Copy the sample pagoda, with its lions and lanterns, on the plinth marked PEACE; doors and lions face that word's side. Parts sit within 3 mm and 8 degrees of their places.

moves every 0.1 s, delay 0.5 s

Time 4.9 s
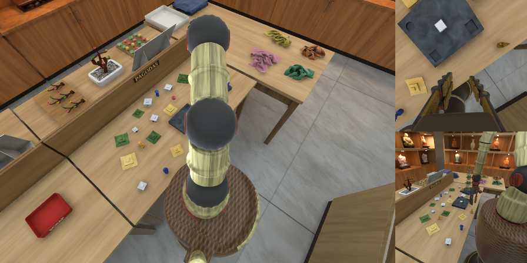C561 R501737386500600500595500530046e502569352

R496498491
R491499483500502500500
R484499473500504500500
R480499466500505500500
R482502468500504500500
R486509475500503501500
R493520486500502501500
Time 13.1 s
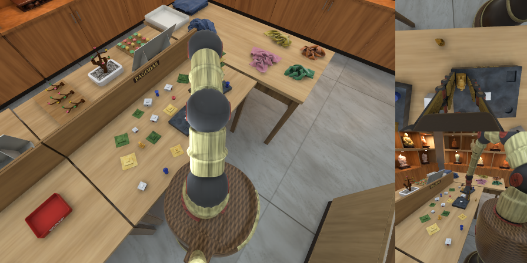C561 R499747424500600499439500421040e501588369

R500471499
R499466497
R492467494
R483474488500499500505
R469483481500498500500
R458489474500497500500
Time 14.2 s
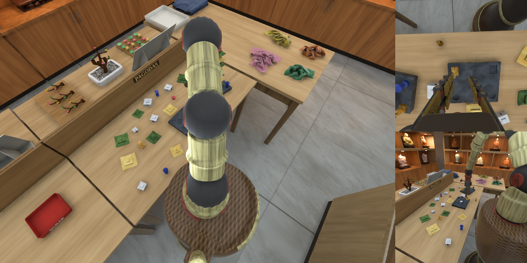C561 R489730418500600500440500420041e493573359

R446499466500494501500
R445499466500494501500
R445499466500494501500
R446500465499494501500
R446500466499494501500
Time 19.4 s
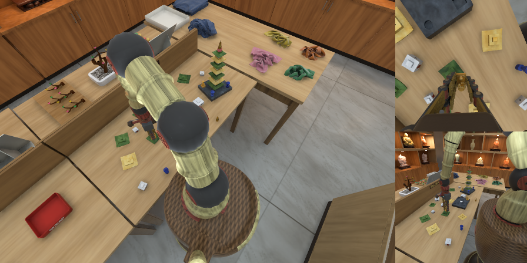C560 R430736378499600500550500413025e458572342

R528498509500463500500
R528499509500463500500
R529500509500462500500
R529500509500462500500
R528499509500463500500
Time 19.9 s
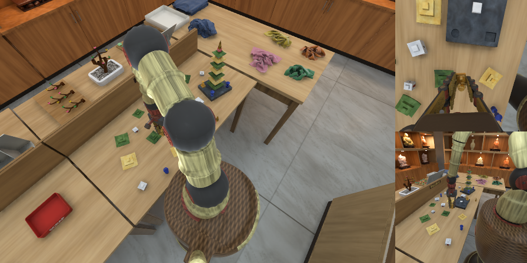C561 R444735383499600500593501464025e467571346

R528500509501464500500
R528501509501465500500
R528502508501468500500
R528504508500476499500
R526508508500483499500
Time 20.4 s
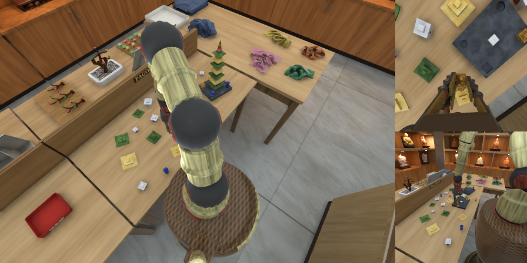C561 R459736389499600499595501531025e476571350

R519511506500491500500
R512512503501496500500
R505510500
R501507500
R500503499
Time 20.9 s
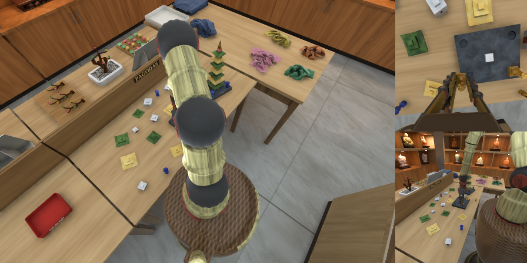C561 R473738394500600499566501575025e485574355

hold
hold
hold
hold
hold
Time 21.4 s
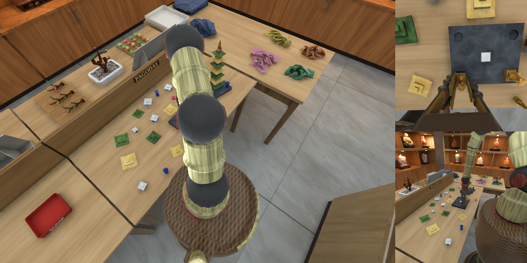C561 R477744396500600500561500579025e486578358

hold
R500500499
R499503499
R499504499
R500504499
R500502500
R501501499
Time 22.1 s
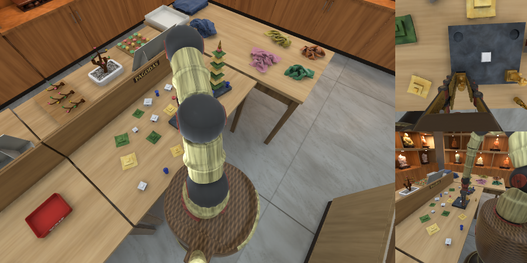C561 R477745396500600500561500579025e486578358

R501500499
hold
hold
R500499499500500499515
hold
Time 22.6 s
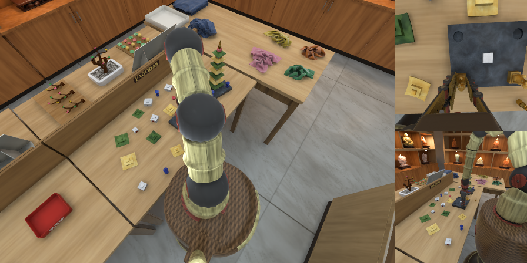C561 R477747396500600500561500579025e485580359

R500499499500500500500
hold
hold
hold
hold
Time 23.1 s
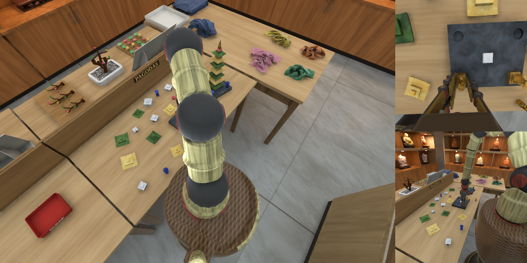C561 R477747396501600500561499579025e485580359

hold
hold
hold
R501491499
R501483498
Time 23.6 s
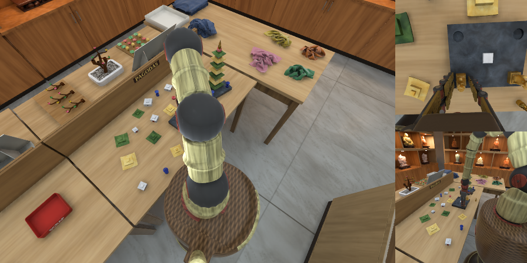C561 R477747396500600500561500579040e485581359

R504471496
R509464491
R519460485
R528463477
R535471473
R537479471
R533488474
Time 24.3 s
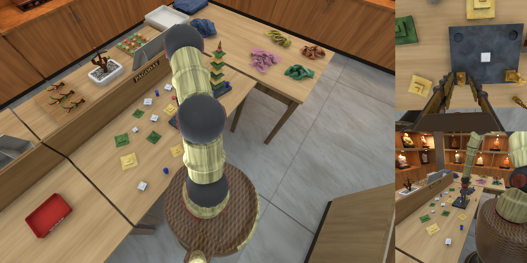C561 R478739395500600501561500579040e487572354

R526494479
R518501484
R512506489
R506508494
R503507497
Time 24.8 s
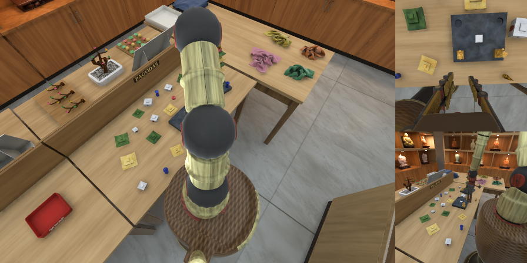C560 R493724384500600501561500579040e498558342

hold
R501500499500500500500
R500498499
hold
hold
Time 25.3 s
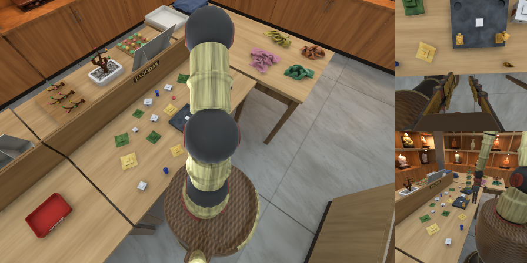C560 R500727378500600500561500579040e501560343

B499497500
B498491500
B497485500
B495479500
B494473499
B492467499
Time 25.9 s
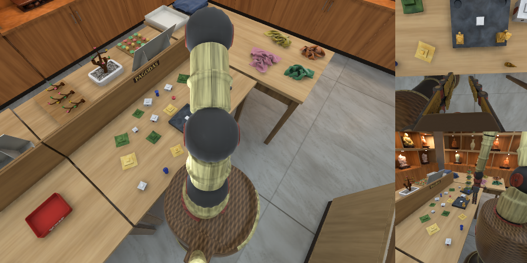C560 R501727378500600500561500579040e502560344

B491462499
B490458499
B490455499
B489452499
B489449499
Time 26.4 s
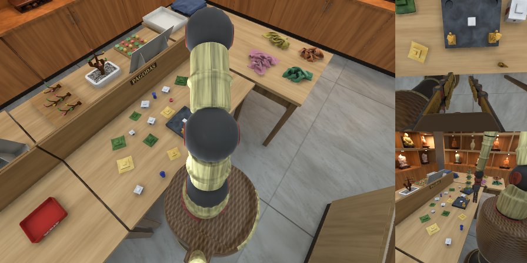C560 R501727379500600500561500579040e503560345

B488448499
B488448499
B488449499
B489450499
B489452499
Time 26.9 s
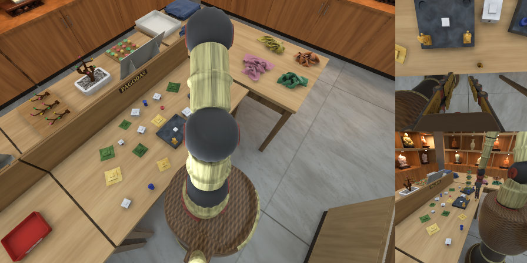C560 R501727379500600500561500579040e503560346

B489454499
B490458500
B492463500
B493468499
B494473499
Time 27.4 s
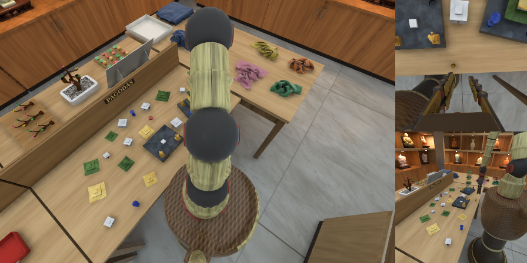C561 R500727378500600500561500579040e503560345

B495479500
B496485500
B498491500
hold
hold
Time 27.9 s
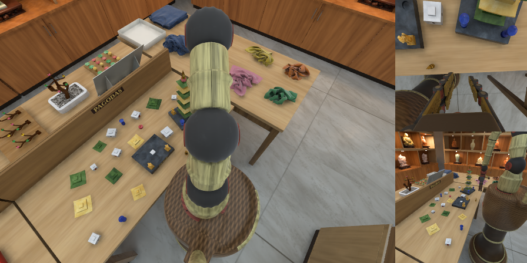C561 R500728378500600500561500579040e501560343

hold
hold
hold
hold
hold
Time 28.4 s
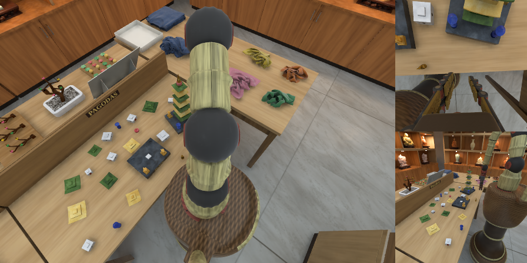C561 R500727378500600500561500579040e501560342

hold
R495498492
R488499485500501500509
R479499474500502500500
R472499465500503500500
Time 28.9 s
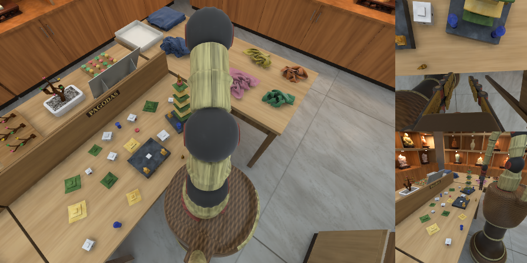C560 R501727378500600500561500579040e501560343

R465499457500506500500
R460499453500510500500
R458500450500514500500
R457500449500516501500
R458500449500516501500
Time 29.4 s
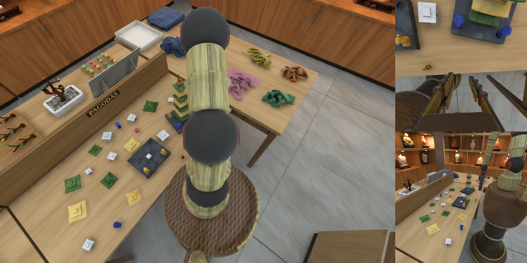C561 R494728371500600500563500578042e495558339

R458500449500516501500
R458500450499516500500
R458499450499516499500
R457498452500516500500
R457497451500516501500
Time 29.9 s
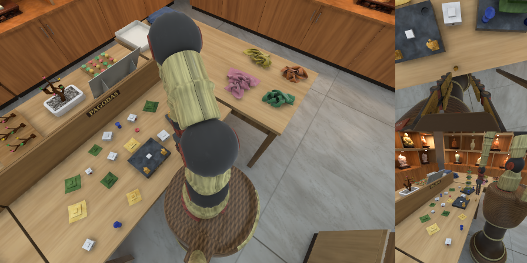C560 R473728347500600501578499563049e478556329

R457496450499517502500e485500445
R456497451499517502500e484501449
R455498452499516501500
R454498453498516501500
R453499453498516501500e485503456
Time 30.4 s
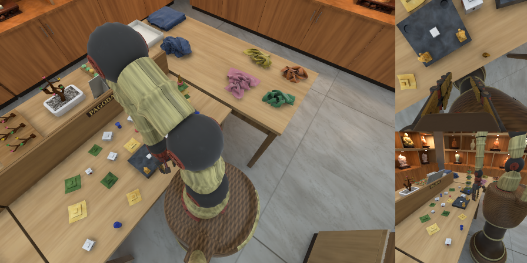C560 R452730320502600502593498538049e453556313

R454497452499516502500
R453497447499518501500
R446498442500519501500
R450499447501515501500
R459500456500510501500
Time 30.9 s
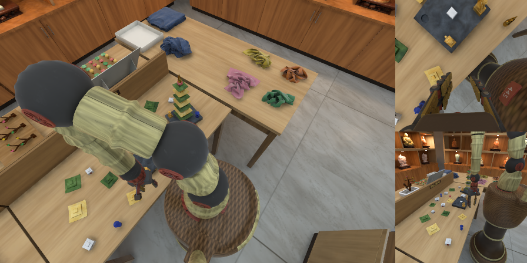C560 R429730295501600501600499509049e437557291

R467503463499507501500
R474506470498504501500
R482509479
R489510487
R496510494
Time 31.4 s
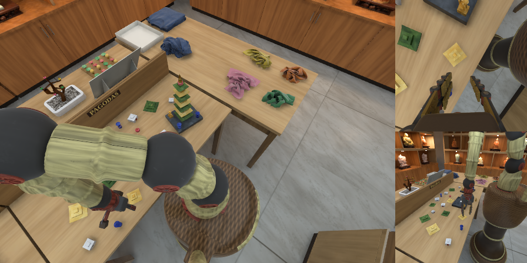C560 R407731270500600502598500483049e430560270

R499507499
R501503501
R501500501
hold
hold
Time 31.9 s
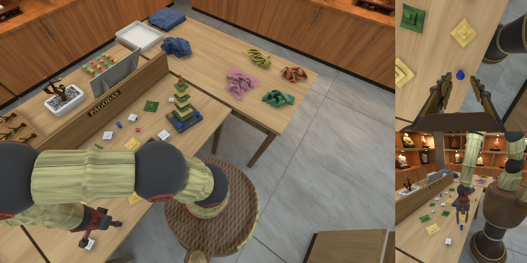C560 R396735258500600500598500478049e425566263

hold
hold
R501498501
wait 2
R502498501
hold
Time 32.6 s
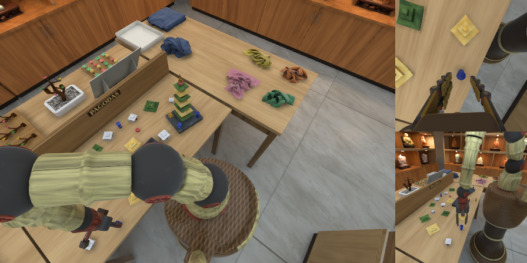C560 R396737258500600500598500478049e424567263

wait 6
R500506500
R500514500500501500500
R501519500
R501518500500500500486
R502514500
R502509500
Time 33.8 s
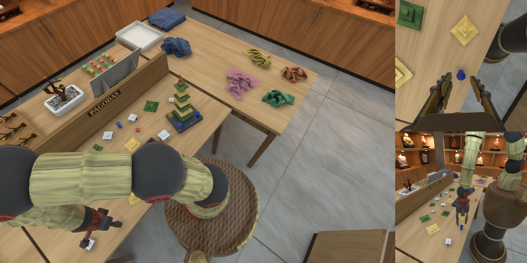C560 R395738258500600500598500478049e423568263

R501503501
R501500501
hold
R501498500500500500483
hold
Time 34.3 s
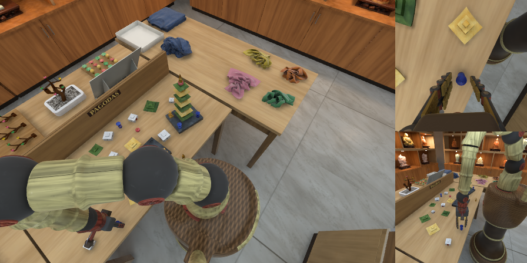C560 R396747257500600500597500477048e419575262

hold
hold
hold
hold
hold
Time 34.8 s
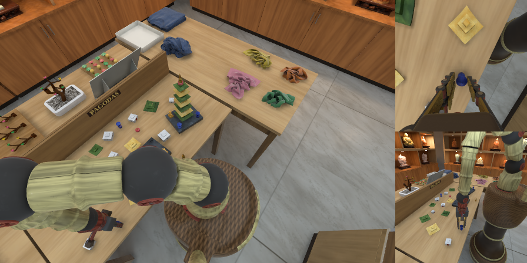C560 R395747257500600500597500477028e419576262

hold
R502491502
R502483505
R502477516
R503477530
R504482546
R504487558
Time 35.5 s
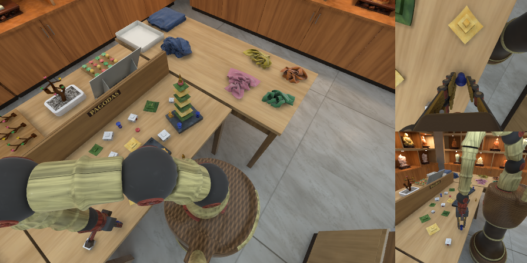C560 R396746258500600500597500477027e419575262

R505490564
R505491565
R506492565
R506493565
R505493565
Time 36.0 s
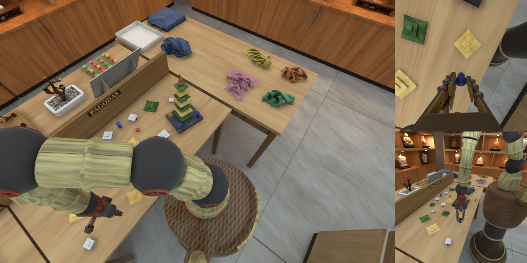C560 R396737276500600499597500477027e423567277

R505493565
R505493564
R505494561
R504498553501500500500
R503503543
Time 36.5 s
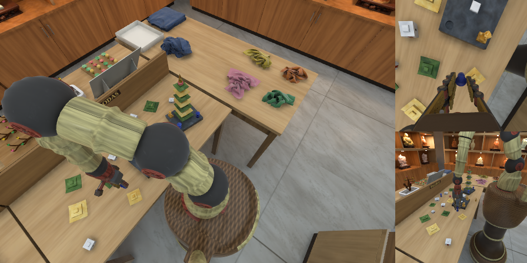C560 R398733309500600499597500477027e428564301

R502509528
R501512515
R501511506
R501508502
R501503500
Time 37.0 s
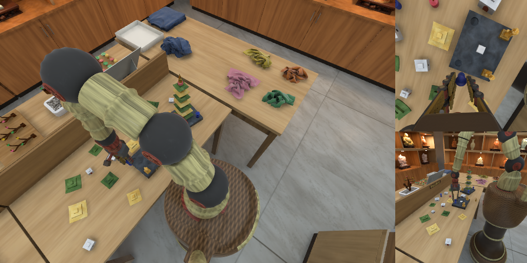C560 R400733338500600499597500477027e434566319

hold
hold
hold
hold
hold
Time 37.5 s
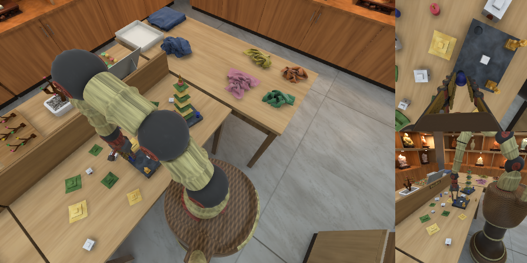C560 R400738342500600500597500477027e432571322

R501499499
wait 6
R500502502
R500505503
R500507503
R500506501
R501504500
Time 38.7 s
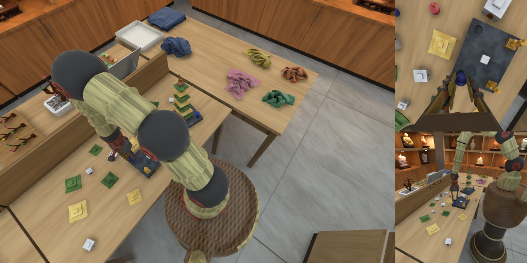C560 R400738342500600500597500477027e432571322

R501503500
R501501500
hold
hold
R501499500
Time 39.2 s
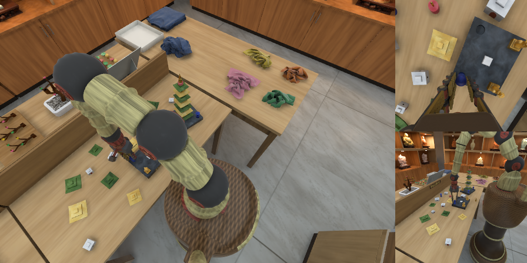C560 R400742343500600500597500477027e430574324

hold
hold
hold
R501498500
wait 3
R501499500500500500516
hold
hold
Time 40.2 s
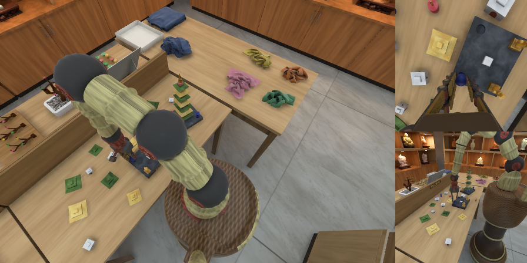C560 R400742343500600500597500477027e430574324

hold
hold
hold
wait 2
R501491500
R499483503
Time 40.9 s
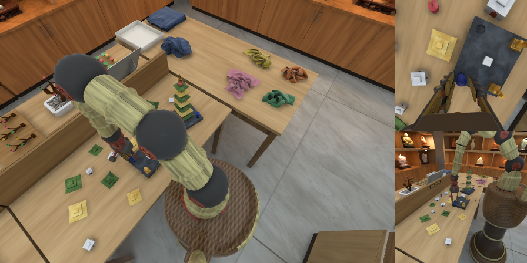C560 R400742343500600500597500477043e430574324

R493475512500501500500
R488473523499503500505
R479477537499507500500
R473484548500510500500
R468491554500511500500
R467495556500511500500
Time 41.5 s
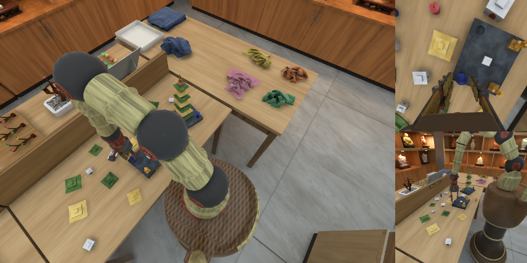C560 R399738344500600500597500477043e433570323

R468498556501512500500
R469499556501512500500
R470501553501512501500
R471502550501511501500
R475505542501508501500
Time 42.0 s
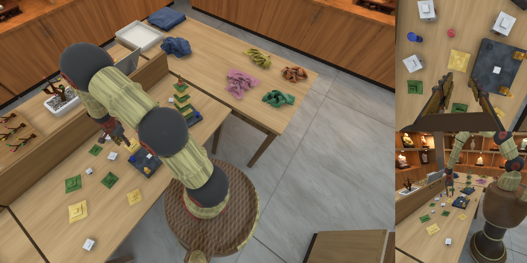C560 R386729366500600499593499463047e432575333

R480507534502505501500
R487510522
R492510513
R497510505
R499507501
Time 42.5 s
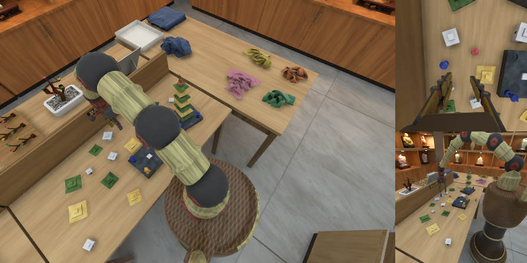C561 R370730394501600499583499445048e428592344

R500504498
hold
R500498499500500500500
hold
R501498499
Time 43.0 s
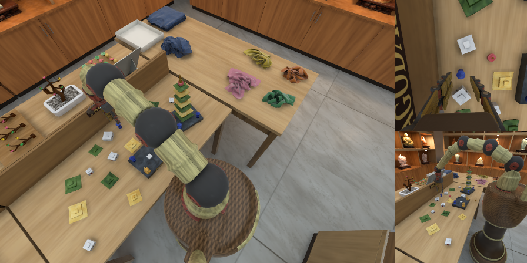C561 R364736403500600500582500442048e426602348

hold
hold
R500497498
R500497497
hold
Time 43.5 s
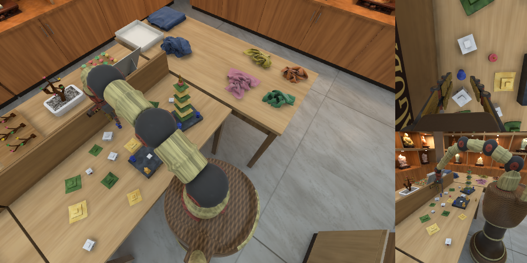C561 R364737403500600500582500442048e426602348

R501498498
hold
hold
hold
hold
hold
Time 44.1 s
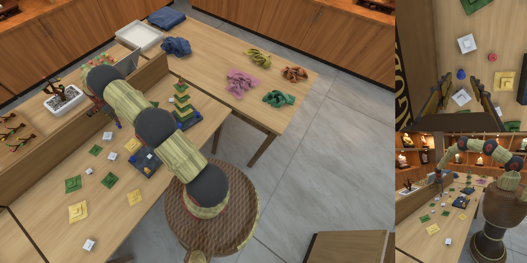C561 R364737403500600500582500442048e426602347

R501505500
R502513501
R502519500
R501518499500500500486
R501514499
R501509499
R501503499
hold
R501498498
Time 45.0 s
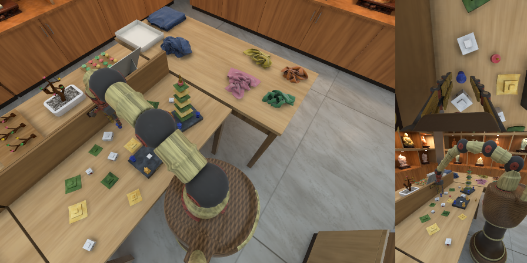C561 R364744403501600499582499442048e425608349

R501498498501500500485
hold
hold
R500498499
hold
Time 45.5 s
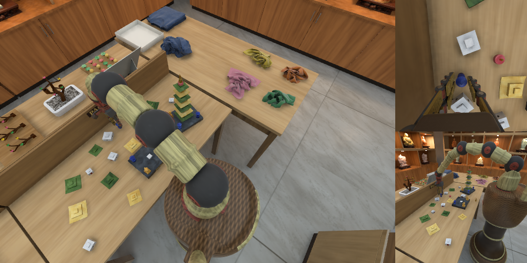C561 R364747403500600500582499442034e425610349

hold
hold
hold
R502490498
R504483497
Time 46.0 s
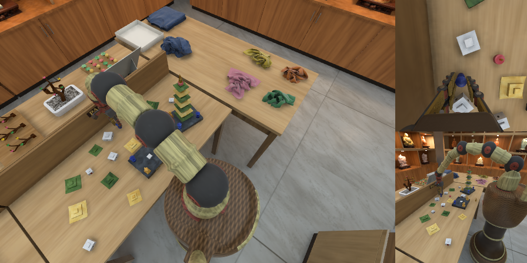C561 R364747403501600500582500442027e425610349

R512477492
R524477485
R538480478
R547483474499500500500
R553488470
R554490469
R555492468
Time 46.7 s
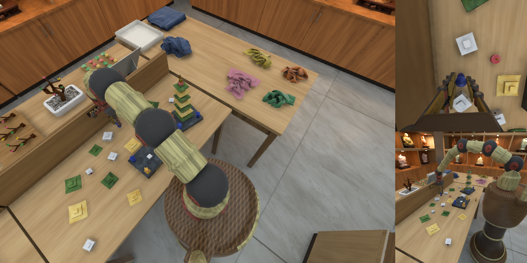C561 R368741401500600501582500442027e428599347

R555492469
R552493470
R549495472
R541499476
R533503480
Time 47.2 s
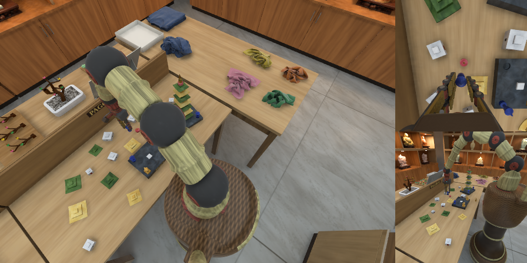C561 R393735388499600501582501442027e439579343

R521508487
R511511493
R504511497
R502507498
R501502499
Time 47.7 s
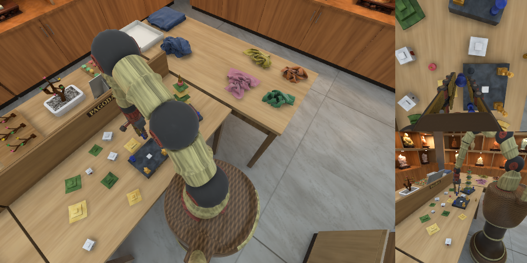C560 R417733374499600500582501442027e448570340

hold
hold
hold
hold
hold
